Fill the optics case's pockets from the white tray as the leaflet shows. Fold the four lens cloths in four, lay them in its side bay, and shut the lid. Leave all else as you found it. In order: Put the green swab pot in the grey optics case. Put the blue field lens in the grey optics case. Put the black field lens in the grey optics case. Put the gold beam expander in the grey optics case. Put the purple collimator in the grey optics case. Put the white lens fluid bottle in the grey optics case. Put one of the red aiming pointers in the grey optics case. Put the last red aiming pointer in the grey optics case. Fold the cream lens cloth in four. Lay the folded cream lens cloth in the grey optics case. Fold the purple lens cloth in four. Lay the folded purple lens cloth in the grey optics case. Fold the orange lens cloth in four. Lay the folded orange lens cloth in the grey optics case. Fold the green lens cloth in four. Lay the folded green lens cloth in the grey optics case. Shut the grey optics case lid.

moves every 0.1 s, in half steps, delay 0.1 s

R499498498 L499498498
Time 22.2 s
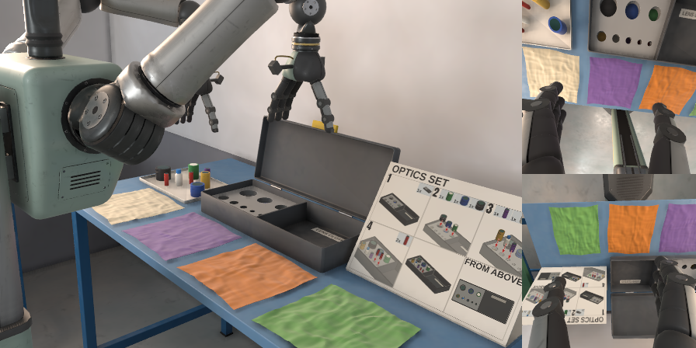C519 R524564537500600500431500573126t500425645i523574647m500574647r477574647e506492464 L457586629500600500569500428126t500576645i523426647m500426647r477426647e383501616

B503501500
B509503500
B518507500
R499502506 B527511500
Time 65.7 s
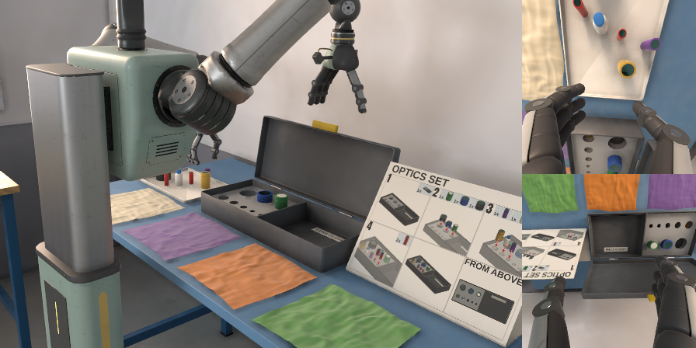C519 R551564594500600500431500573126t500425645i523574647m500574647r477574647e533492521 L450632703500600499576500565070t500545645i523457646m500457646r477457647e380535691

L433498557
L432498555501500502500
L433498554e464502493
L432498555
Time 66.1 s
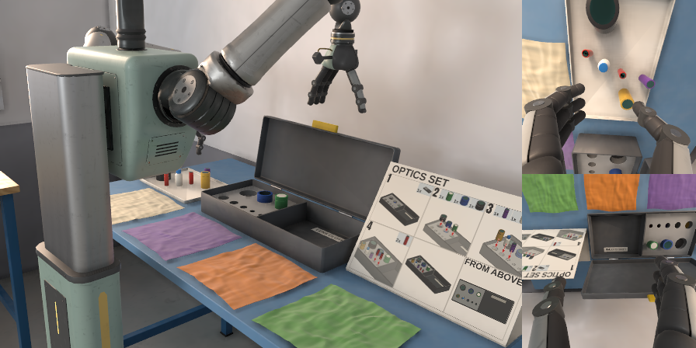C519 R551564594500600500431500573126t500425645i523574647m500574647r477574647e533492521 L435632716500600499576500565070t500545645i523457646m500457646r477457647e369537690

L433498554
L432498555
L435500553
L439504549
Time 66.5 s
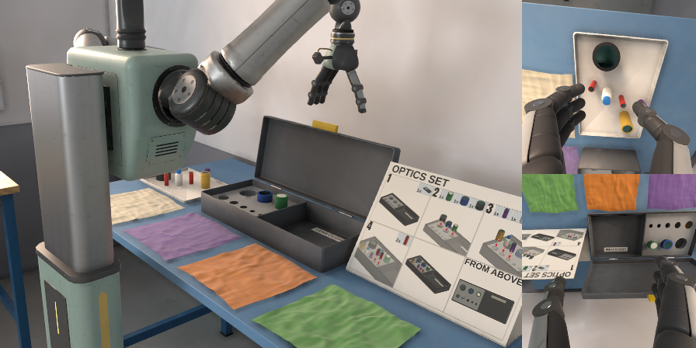C519 R551564594500600500431500573126t500425645i523574647m500574647r477574647e533492521 L422632728500600499576500565070t500545645i523457646m500457646r477457647e363539689

L456520534
L475534520
L491534507
L497528500
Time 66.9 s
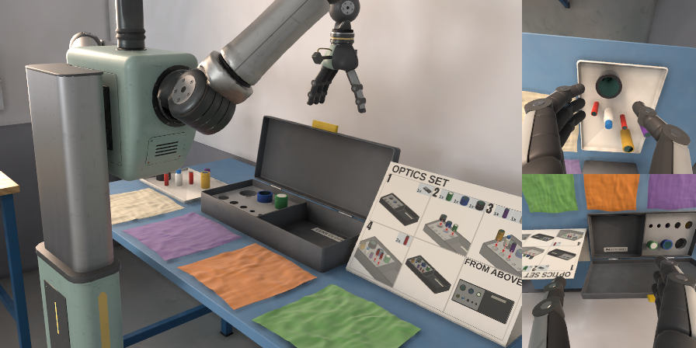C519 R551564594500600500431500573126t500425645i523574647m500574647r477574647e533492521 L412638737500600499576500565070t500545645i523457646m500457646r477457647e361542688

L499514496
hold
hold
hold
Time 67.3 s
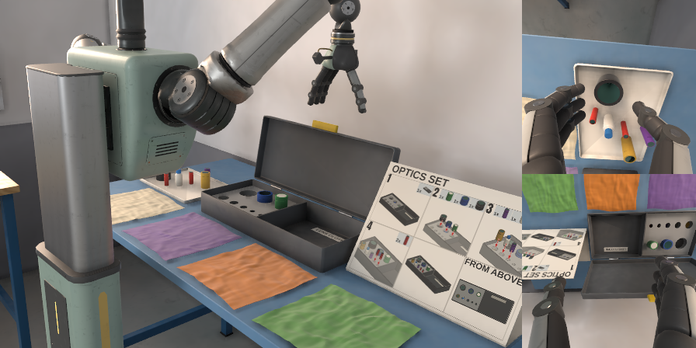C519 R551564594500600500431500573126t500425645i523574647m500574647r477574647e533492521 L411641737500600500576500565070t500545645i523457646m500457646r477457647e361543689

hold
L504498495
hold
L502496496
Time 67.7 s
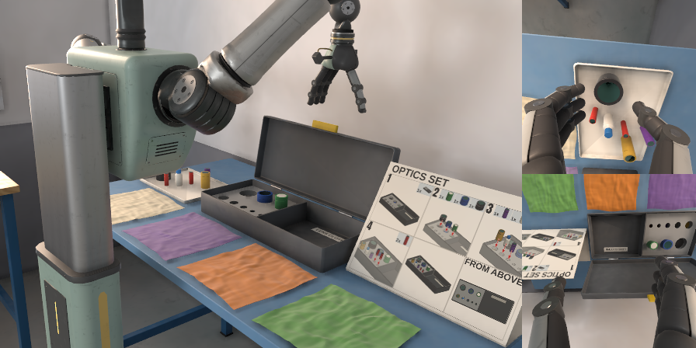C519 R551564594500600500431500573126t500425645i523574647m500574647r477574647e533492521 L412641736500600500576500565070t500545645i523457646m500457646r477457647e362543689

hold
hold
L499508496
L499520496
L498530497e509522505
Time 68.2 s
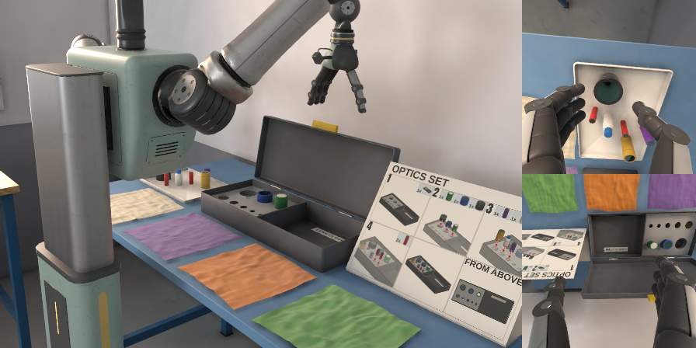C519 R551564594500600500431500573126t500425645i523574647m500574647r477574647e533492521 L412642736500600500576500565070t500545645i523457646m500457646r477457647e362544689

L498536497e506528505
L498538497e506524505
L500532497e511520504
L499524496e505514504
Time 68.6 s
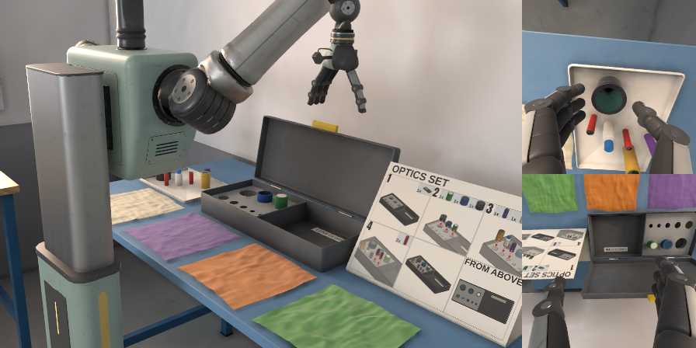C519 R551564594500600500431500573126t500425645i523574647m500574647r477574647e533492521 L412651736500600500576500565070t500545645i523457646m500457646r477457647e363549690

L499514496e504516502
Le504508502
hold
hold
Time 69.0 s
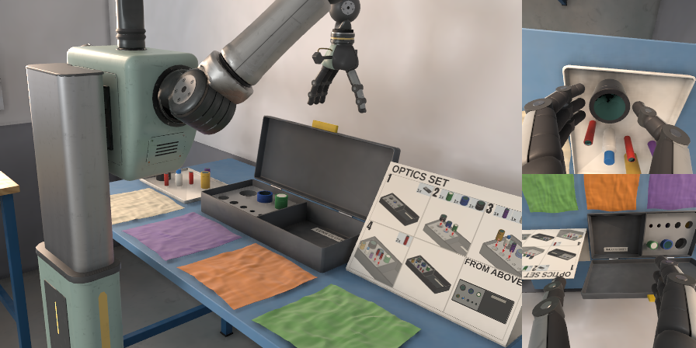C519 R551564594500600500431500573126t500425645i523574647m500574647r477574647e533492521 L412654736500600500576500565070t500545645i523457646m500457646r477457647e363551690

hold
Lt500496500i500504500m500504500r500503500
Lt500495500i500505500m500505500r500505500
Lt500495500i500505500m500505500
Lt500495500i500505500m500505500r500505500
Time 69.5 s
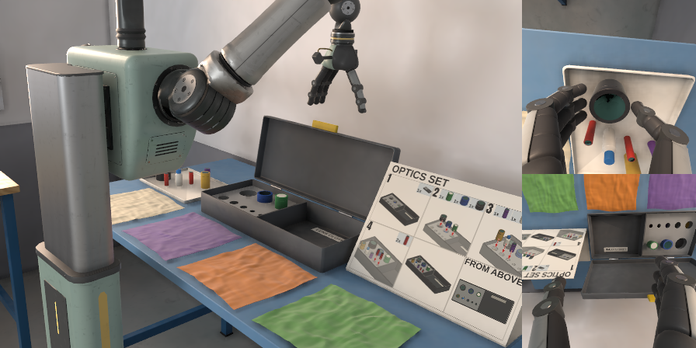C519 R551564594500600500431500573126t500425645i523574647m500574647r477574647e533492521 L412654736500600500576500565064t500542645i523460646m500460646r477460647e363551690

Lt500495500i500505500m500505500r500505500
Lt500495500i500505500m500505500r500505500
Lt500495500i500505500m500505500r500505500
Lt500501500i500505500m500500501r500505500
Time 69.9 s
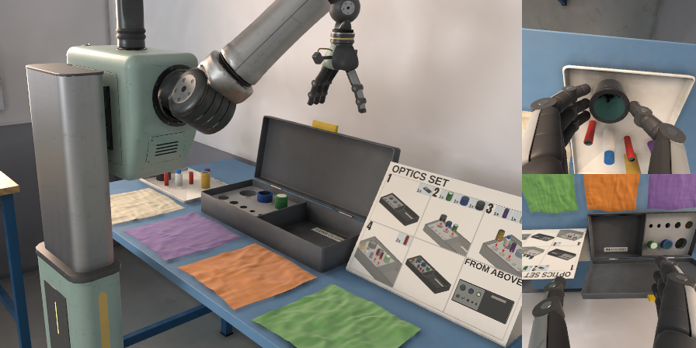C519 R551564594500600500431500573126t500425645i523574647m500574647r477574647e533492521 L412654736500600500576500565055t500538645i523465647m500465646r477465647e363551690

L500498497t500501500i500505500r500506500
Li500505500r500506500
Li500505500m500501500r500506500
Li500505500r500506500
